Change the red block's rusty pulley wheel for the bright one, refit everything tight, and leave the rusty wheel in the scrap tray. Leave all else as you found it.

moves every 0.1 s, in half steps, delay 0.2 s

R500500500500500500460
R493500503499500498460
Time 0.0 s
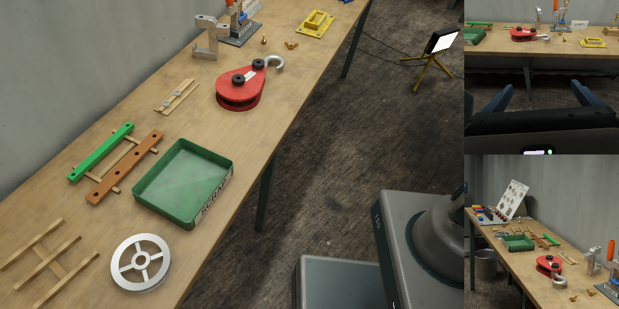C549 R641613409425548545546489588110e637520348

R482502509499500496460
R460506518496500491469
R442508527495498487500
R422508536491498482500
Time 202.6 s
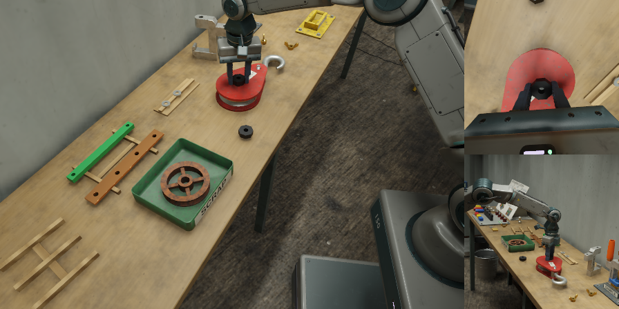C549 R505643443500600499400500496036e570555391

R499500498503618501500
R497500499503618501500
R497500499503614501500e482492481
R497500499503590501500
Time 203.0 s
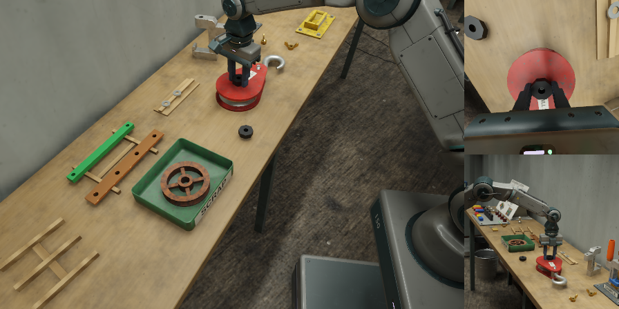C549 R505643443500600499430501571036e566553387

R497500499503560501500
R497500499503530501500
hold
hold
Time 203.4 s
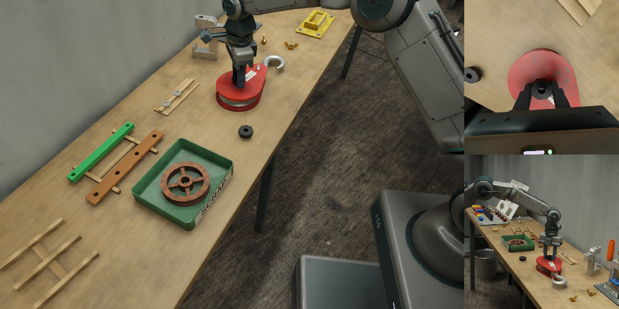C549 R505643443500600499477501597036e563553385

R499500498502504499514
hold
hold
hold
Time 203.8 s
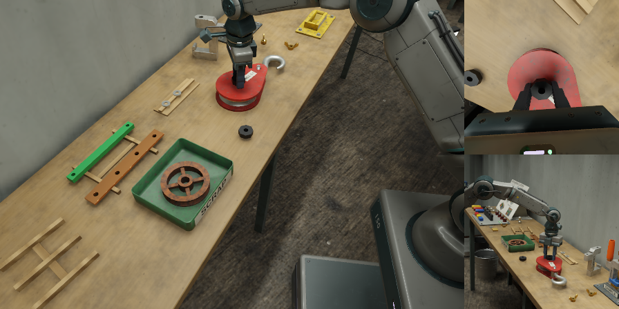C549 R505643443500600499479501598049e562553384

hold
hold
R500490500
R499478498
R500458494501492502500
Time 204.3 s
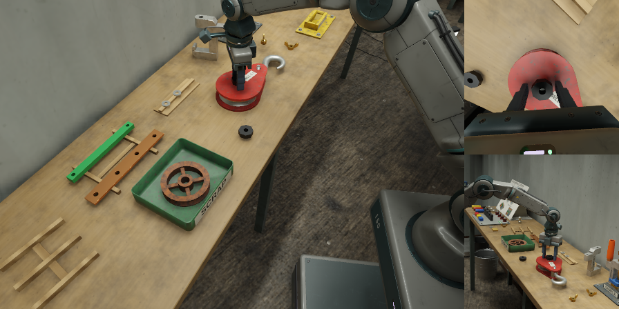C549 R505643442500600500480500598050e562552384

R503446484500480500500
R505454464500456500500
R508476441499430498500e533458479
R510496426499412498500
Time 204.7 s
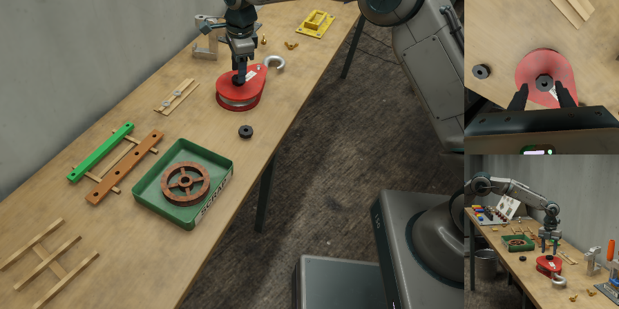C549 R505634440500600500471500596050e564549382

R510504419499402498500
R509512417497400499500
R509518417497400499500
R510524419499400498500e529478491
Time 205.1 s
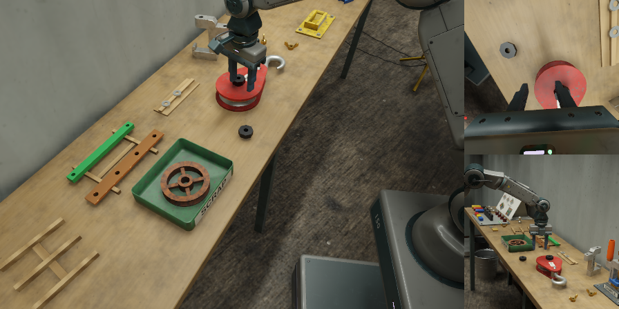C549 R507633425500600501420500560050e570540377

R508528420500404500500
R509528433499416498500
R507522446499434498500
R504514464497456499500
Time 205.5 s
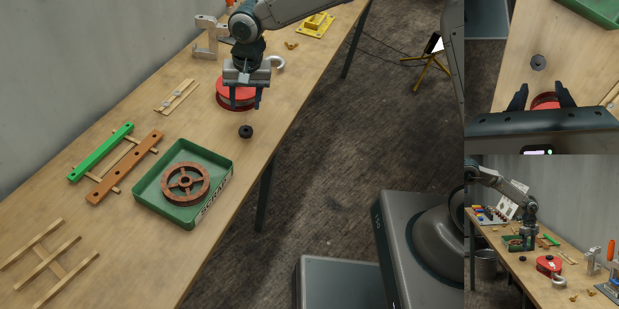C549 R509638409500600501400500496050e576535374

R501508480498476501500
hold
R499502498
hold
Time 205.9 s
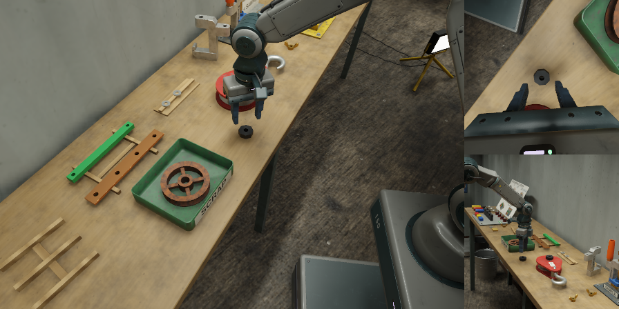C549 R510641402500600500405500468050e577533373

hold
R500508500
R500518500
R500536500
R500548500
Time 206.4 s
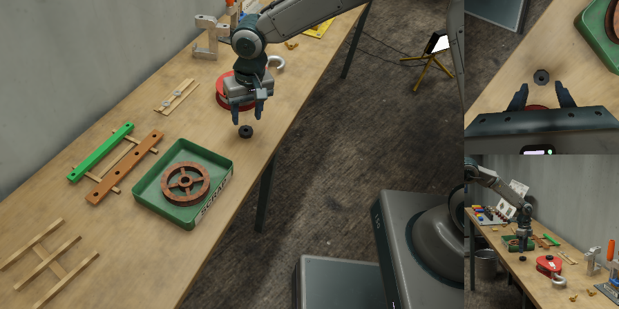C549 R510641402500600500405500468050e577534373

R500550500500502500500
R500542500
R501528502
R501518502e498510511
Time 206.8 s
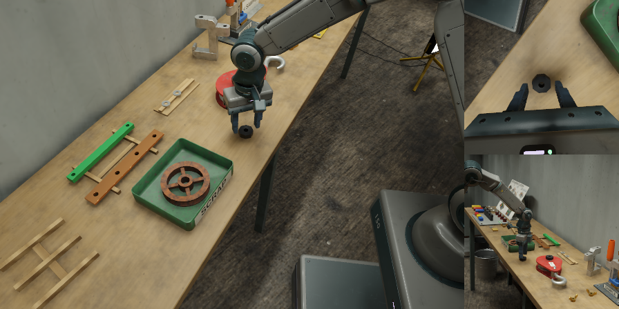C549 R510650402500600500405500469050e574537376

R500508500
hold
hold
R500500500500500500460
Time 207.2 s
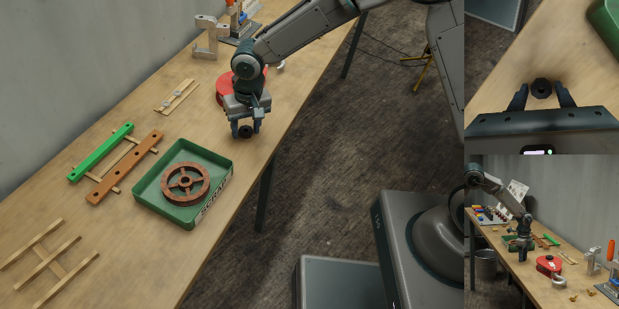C549 R510654402500600500405500469050e573539378

R500500500500500500460
R500500500500500500460
hold
hold
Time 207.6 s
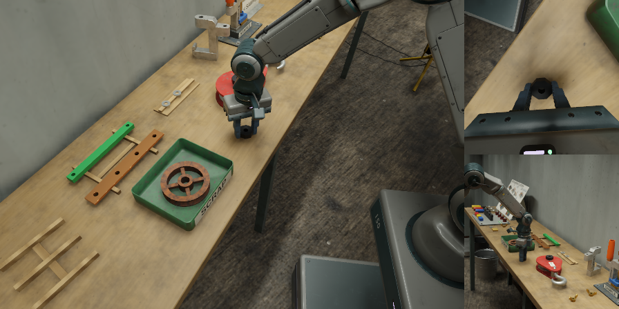C549 R510654402500600500405500469036e573539378

hold
R500490500
R501478502500498500500
R504458511500484500500
R507444523500466500500
R510442543499440498500
R515450561499416498500e541512534
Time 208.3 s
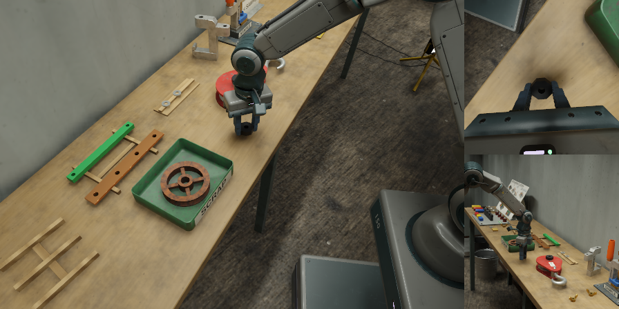C549 R510650403500600500406500465036e575537377

R515460573499402498500e543524546
R518464575499398498500e539528547
R515468573499396498500e534532545
R518472575499396498500e532534544
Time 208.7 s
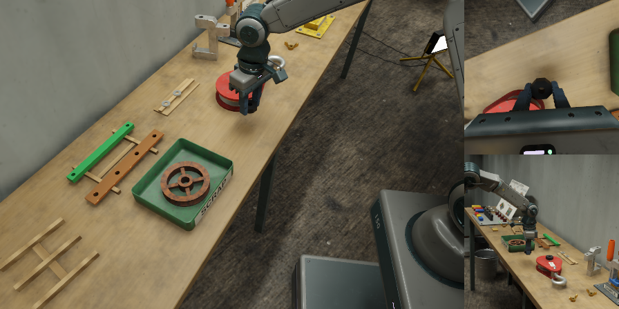C549 R513640414500600500437500422036e583539383

R518478575500396500500e527540543
R518482575500396500500e525542542
R517486573499396498500e518546540
R516490575499396498500e514548537
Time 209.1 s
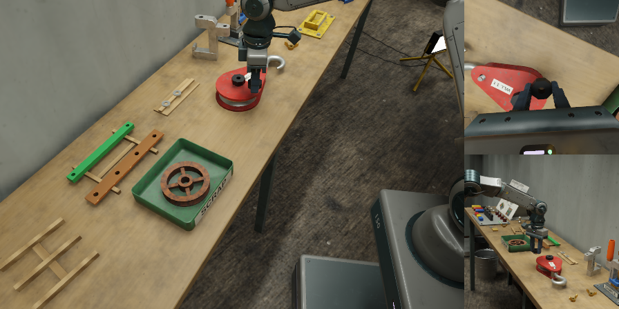C549 R516634430500600500505500400036e590546392

R515496573500396500500e508552538
R516498571500400500500e506552534
R515500561500412500500
R510502550500428500500
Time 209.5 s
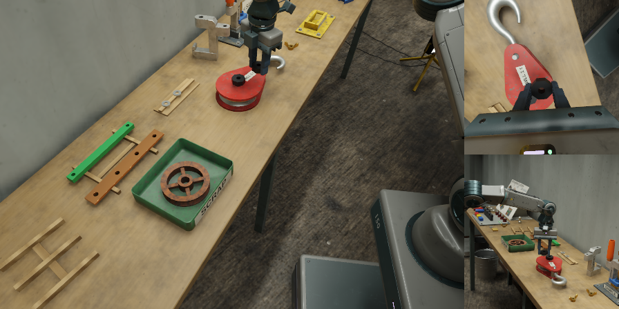C549 R519631445500600500571500429036e593556400

R506502532500452500500
R502500516502474499500
R501500504
hold
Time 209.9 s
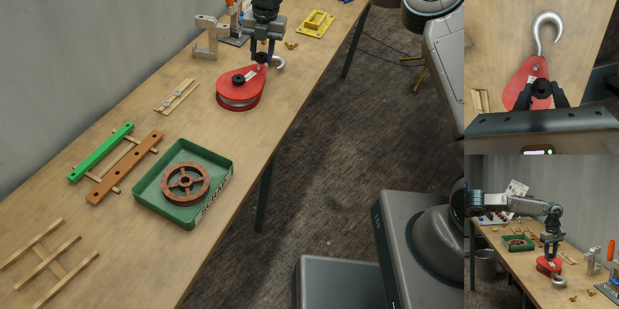C549 R521632456500600500596500473036e592564404

hold
hold
R498504505
R498508511
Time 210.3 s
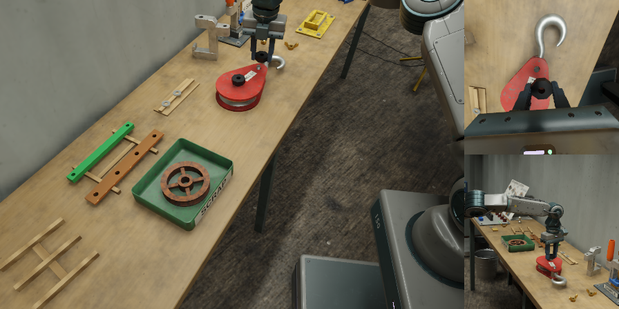C549 R521632456500600500597500477036e592564404

R495520521
R495526527
R496528523
R497522514
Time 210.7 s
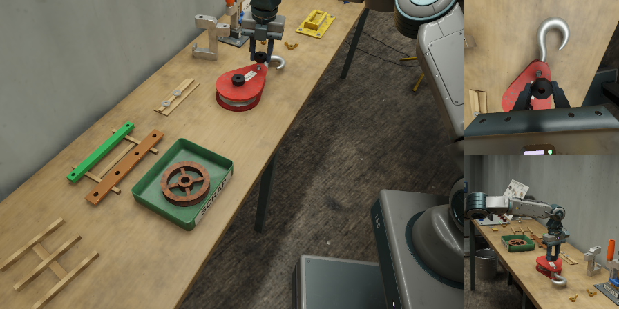C549 R521634459500600500597500477036e591566405

R498516507
R499514503
R500512500
R502508499
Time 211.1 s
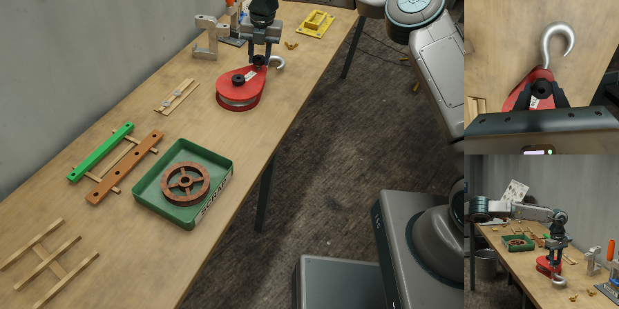C549 R520639462500600500597500477036e588571407

R500504500
hold
hold
R500500500500514500500
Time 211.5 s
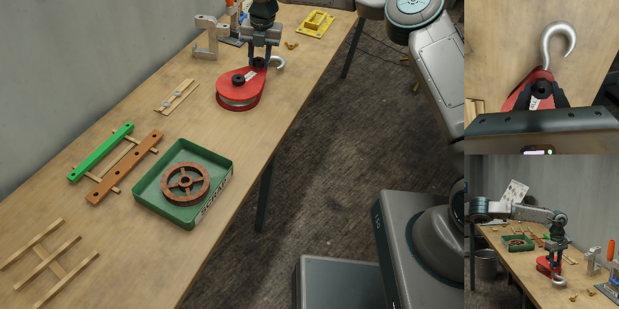C549 R520640462500600500597500477036e588571407

R500500500500530500500
R500500500500538500500
R500500500500540500500e498502501
R500500500500540500500
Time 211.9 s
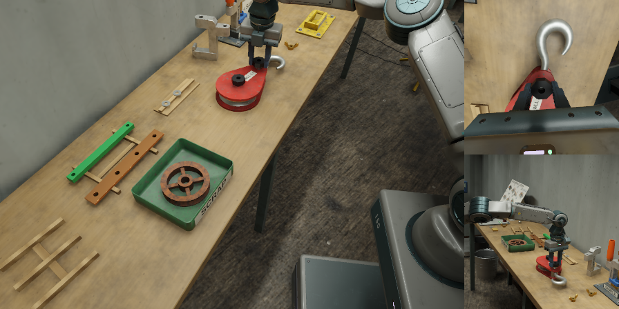C549 R520640462500600500593500464036e588571407

R500500500500544500500
R500500500500570500500
R500500500501598502500
R500498500503614501500
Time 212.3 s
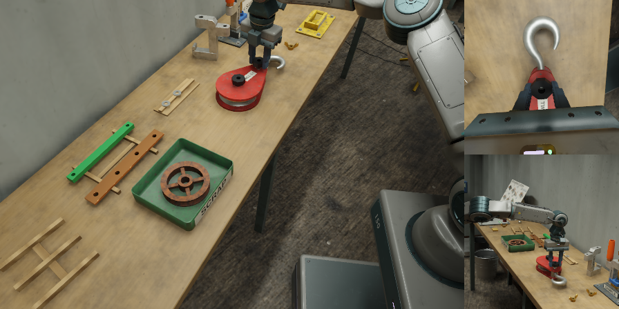C549 R520640462500600500578500438036e587570406

R500498500503618501500e493486492
R500498500503618501500
R500498500503618501500
R499498498504618500500
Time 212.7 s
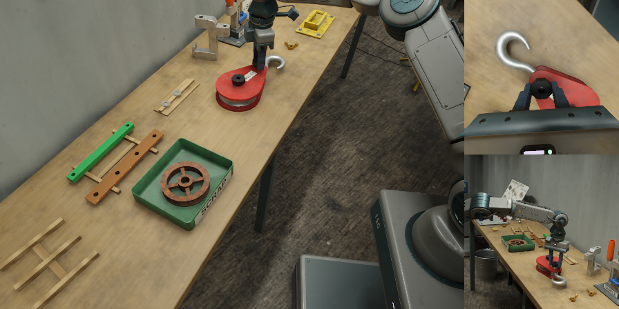C549 R520641462500600499510499401036e585568405

R499498498504620500500
R499496498504618500500e489482487
R499496498504618500500
R499496498504618500500
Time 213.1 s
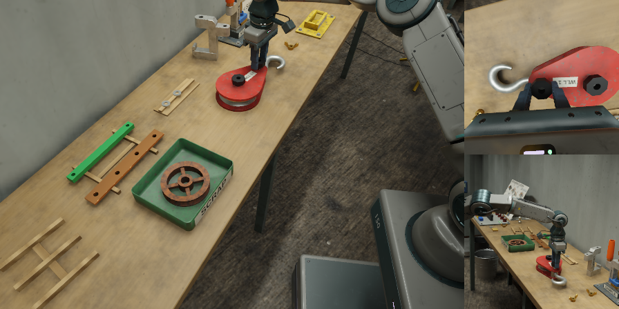C549 R520641462500600499433499426036e582565402

R499496498502618499500
R499496498502618499500e482488487
R499496498503618501500
R497494499503618501500
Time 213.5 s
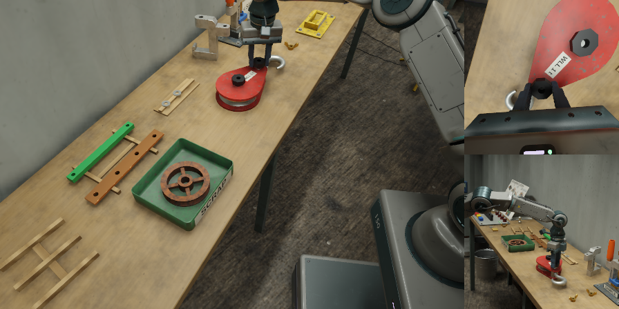C549 R520641462500600499400500499036e579562400

R497494499503618501500
R497494497503620501500e482490486
R497494497503620501500
R497494497503618501500
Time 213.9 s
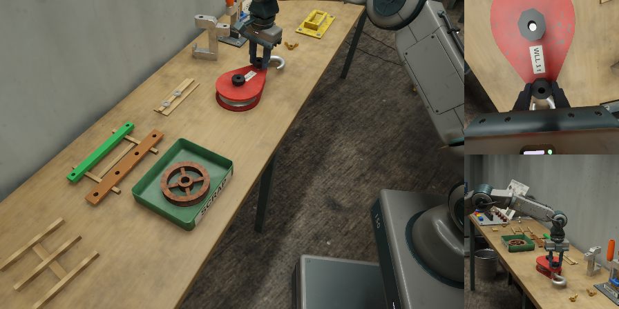C549 R521641462500600499432501574036e575560397

R495494498504618500500
R495494498504618500500e482490486
R496492500504614500500
R496492500504592500500
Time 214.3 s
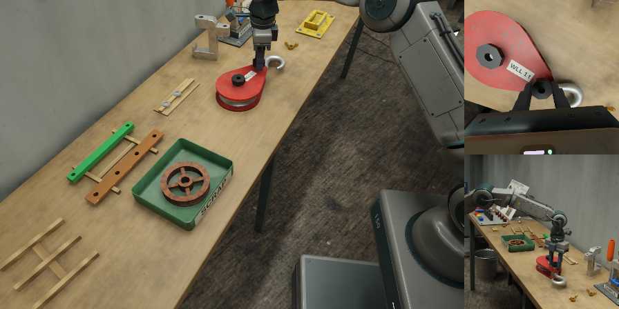C549 R521641462500600499510501600036e571559395

R496492500504564500500
R496492500504534500500
hold
hold
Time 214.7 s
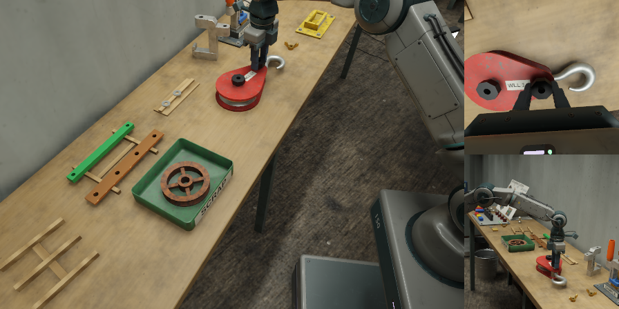C549 R521641462500600499563501578036e569559393

hold
R496492500502500499514
hold
hold
hold
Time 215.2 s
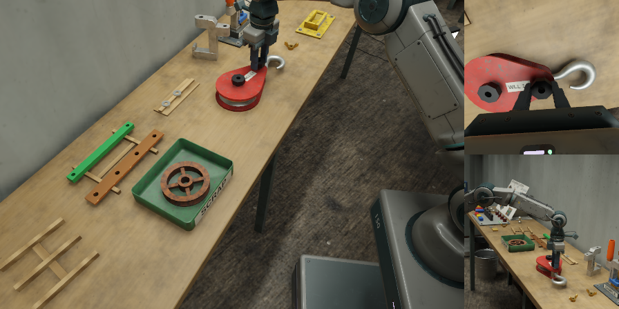C549 R520641462500600499565501576047e568559393

R502502499502474499500
R502500499500430500500
R503500501500396500500
R503502503499384498500e525506516
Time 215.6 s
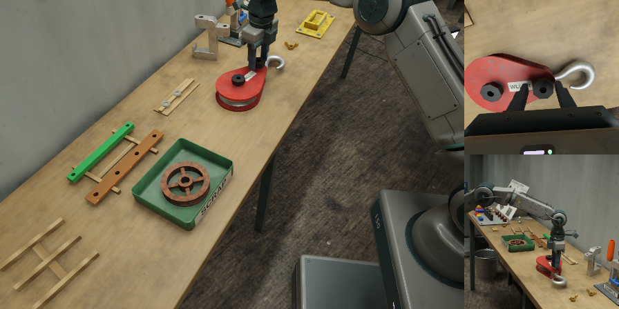C549 R520641462500600500561500579050e568558392

R500502500499382498500
R499500498497382499500
R499500498497382499500
R500500500499382498500
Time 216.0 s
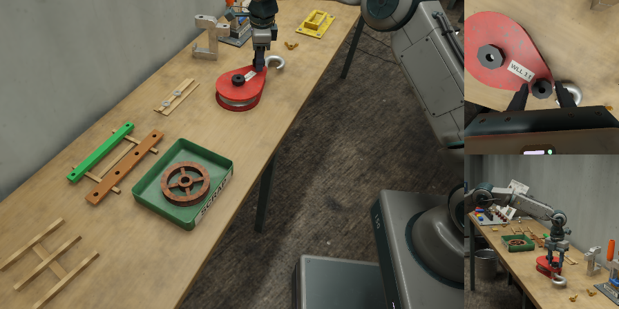C549 R520641462500600500488500599050e572559395

R501500502499382498500e523508515
R500500500497382499500
R500502500497382499500
R500502500499382498500
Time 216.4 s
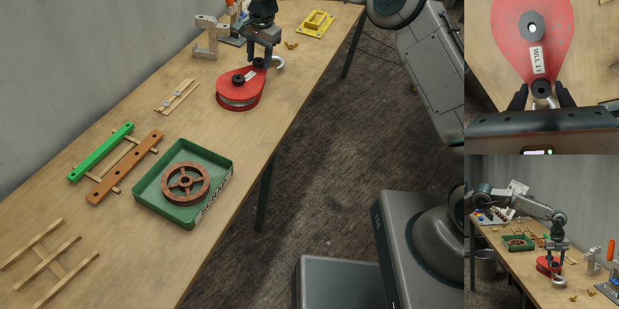C549 R520641462500600500418500558050e576560397

R500500500499382498500e519512512
R500500500497382499500
R502500499497382499500
R500500500498382501500
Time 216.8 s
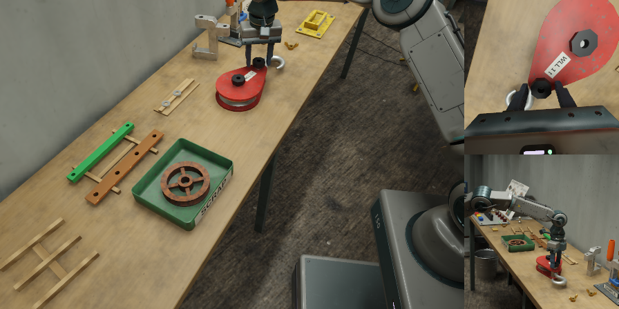C549 R520641462500600501402500478050e579562400

R500500500500382500500e518512513
R500502500499382498500
R500500500499382498500
R499500498497382499500e513518512
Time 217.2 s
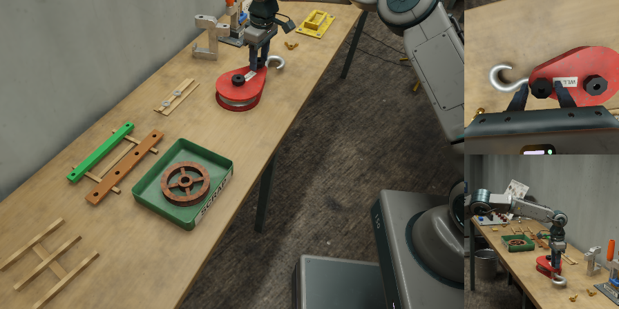C549 R520641462499600500450500413050e583565403

R502500499499382498500
R502502499499382498500
R499500498499382498500e511516511
R500500500497382499500
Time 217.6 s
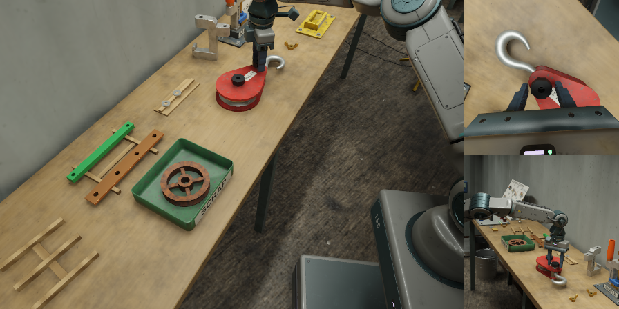C549 R520641462500600500531500405050e586568405

R501500502498382501500
R499502498498382501500
R499500498500402500500e507512508
R500500500499438498500
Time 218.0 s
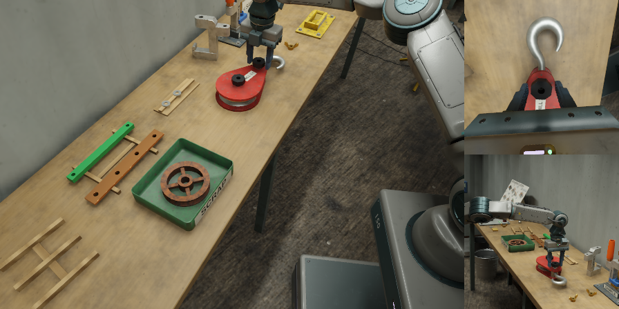C549 R520641462500600500591500459050e588571407

R500500500499470498500
R500500500500490500500
hold
hold
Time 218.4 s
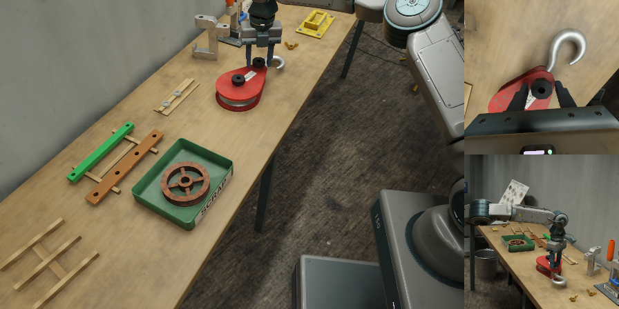C549 R520641462500600500600500507050e588573408

R499498498500500500460
R499498498500500500460
R500500500500500500463
hold
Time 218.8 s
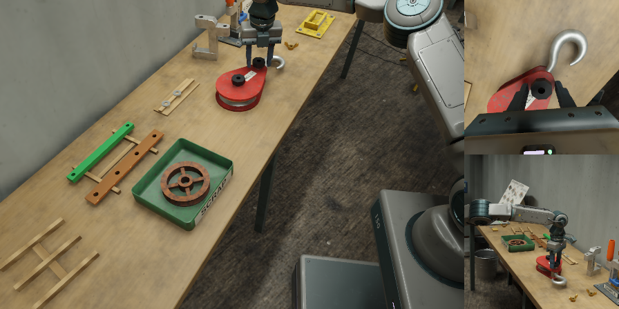C549 R520641462500600500600500508037e589573408

R500500500500526500500
R500500500500570500500
R500498500503604501500e494488496
R500498500503616501500
